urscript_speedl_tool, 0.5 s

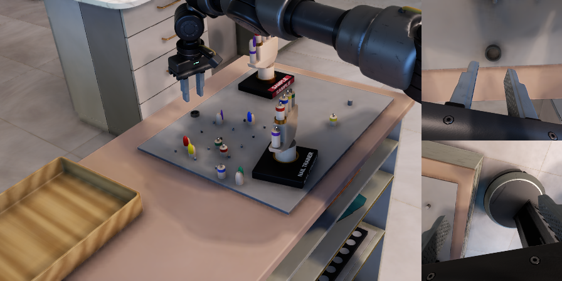R 550 448 1176, 0 100 0, 98 0 -21, 110. L -101 633 1171, -6 99 9, -83 0 -56, 33. Camera 708, -5 56 83, 100 8 0

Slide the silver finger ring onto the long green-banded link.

speedl(in_tool([0.000, 0.000, 0.000, 0.00, 0.00, 0.00]), a=5) # right
rq_move(0) # right
speedl(in_tool([0.000, -0.002, 0.002, 0.00, 0.00, -0.01]), a=5) # left
rq_move(178) # left
